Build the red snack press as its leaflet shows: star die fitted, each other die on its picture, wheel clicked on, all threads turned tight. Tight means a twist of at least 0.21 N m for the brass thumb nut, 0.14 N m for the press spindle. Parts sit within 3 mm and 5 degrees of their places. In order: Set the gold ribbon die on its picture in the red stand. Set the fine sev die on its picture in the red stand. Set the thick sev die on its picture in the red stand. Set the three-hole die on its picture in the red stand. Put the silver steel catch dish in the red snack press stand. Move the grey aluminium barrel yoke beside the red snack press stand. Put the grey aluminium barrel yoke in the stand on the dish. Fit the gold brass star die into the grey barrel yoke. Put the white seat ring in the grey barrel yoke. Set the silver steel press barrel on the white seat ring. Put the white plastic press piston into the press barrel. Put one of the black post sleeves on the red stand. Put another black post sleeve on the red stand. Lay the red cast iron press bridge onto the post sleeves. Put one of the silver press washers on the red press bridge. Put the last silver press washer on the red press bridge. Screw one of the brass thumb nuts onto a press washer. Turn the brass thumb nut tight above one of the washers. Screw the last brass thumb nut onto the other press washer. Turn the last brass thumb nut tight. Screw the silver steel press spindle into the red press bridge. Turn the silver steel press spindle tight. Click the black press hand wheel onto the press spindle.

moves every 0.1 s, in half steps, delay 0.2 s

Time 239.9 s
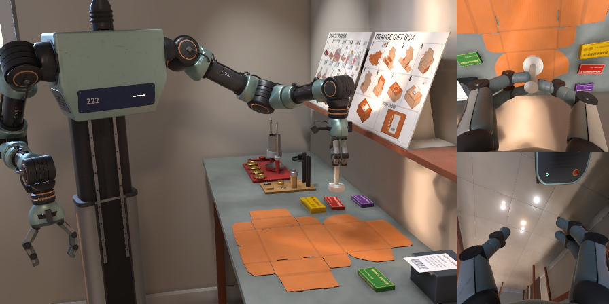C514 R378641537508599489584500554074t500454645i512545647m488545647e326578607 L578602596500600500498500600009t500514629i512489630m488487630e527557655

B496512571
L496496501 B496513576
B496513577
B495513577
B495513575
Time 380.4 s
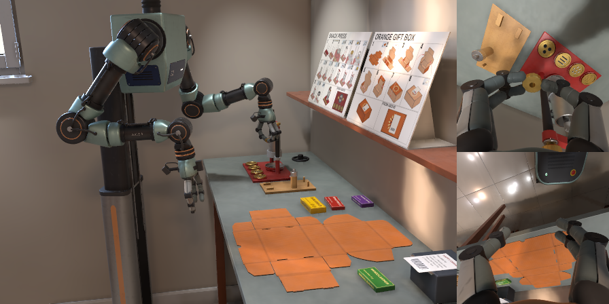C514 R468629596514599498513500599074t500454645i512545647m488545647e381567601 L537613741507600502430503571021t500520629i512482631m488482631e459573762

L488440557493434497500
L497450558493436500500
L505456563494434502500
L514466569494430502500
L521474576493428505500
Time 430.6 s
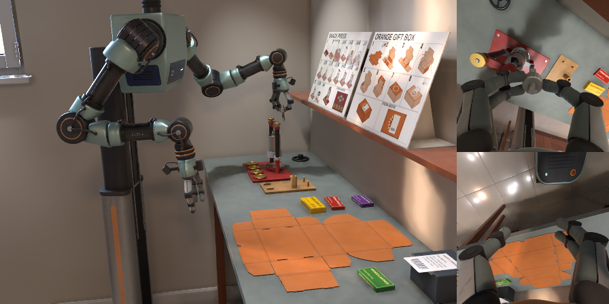C514 R469629596514599498513500599074t500454645i512545647m488545647e381567601 L555588765505600502564498423022t500521629i512482631m488482631e477554778

L469502529499464508500
L480502514499480506500
L491500504
L497498500500498500500
hold
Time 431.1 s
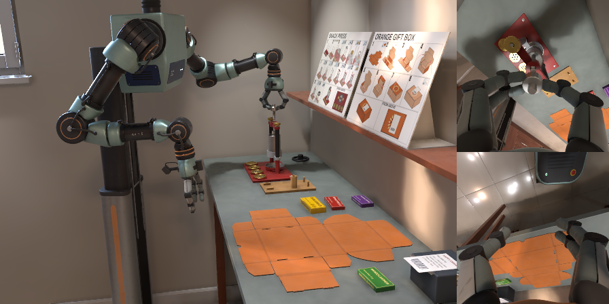C514 R468629596514599498513500599074t500454645i512545647m488545647e381567601 L548589772498600501584502445022t500521629i512482631m488482631e473547785

L496496498
hold
hold
hold
hold
hold
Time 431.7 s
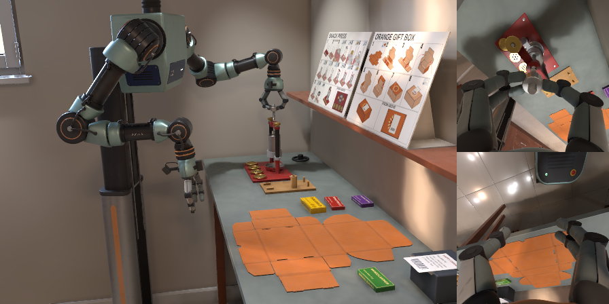C514 R468629596514599498513500599074t500454645i512545647m488545647e381567601 L548589772498600501584502445022t500521629i512482631m488482631e472547785

L498496497i500509495
L497496495
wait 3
L499498498
L500500500
L498502501
L497504500
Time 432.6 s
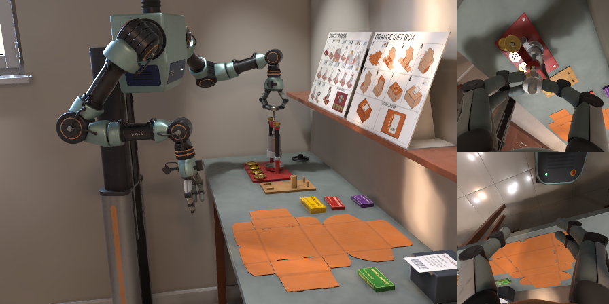C514 R468629596514599498513500599074t500454645i512545647m488545647e381567601 L548589772498600501584502445022t500521629i512482631m488482631e472547785

L496504498
L498504497
L499504498
L499506498502498499500
L496508498
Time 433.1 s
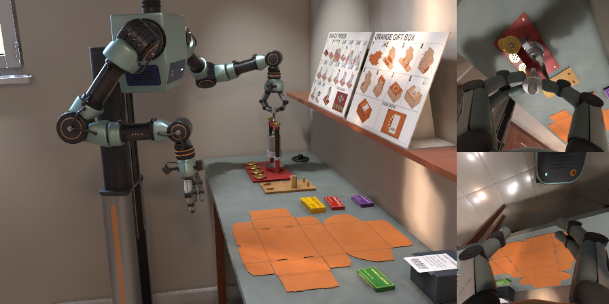C514 R468629596514599498513500599074t500454645i512545647m488545647e381567601 L548591772498600501584502445022t500521629i512482631m488482630e472548784

L496506498
L496506498
L498508497
L498508497502500499500
L499506498
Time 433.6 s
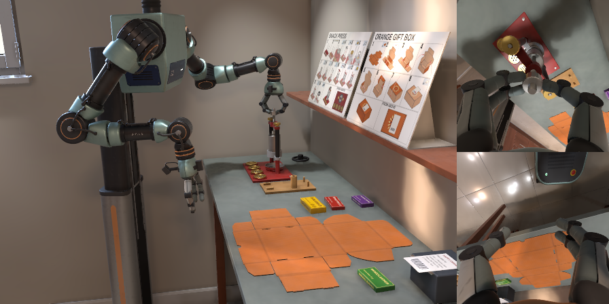C514 R468629596514599498513500599074t500454645i512545647m488545647e381567601 L548594772498600501584502446022t500521629i512482631m488482631e471550784

L498508497
L498508497
L497506500
L497506500
L497508500
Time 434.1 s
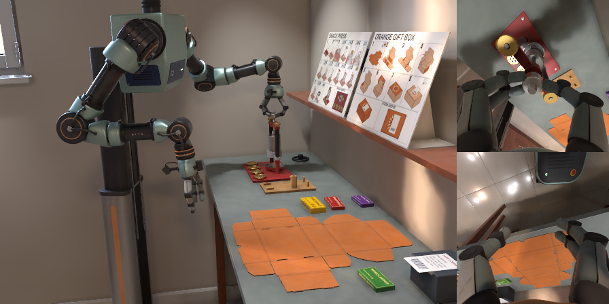C514 R468629596514599498513500599074t500454645i512545647m488545647e381567601 L548597772499600502584502446022t500521629i512482631m488482631e471551783

L496508498
L498504497
hold
hold
L499500498500550500500
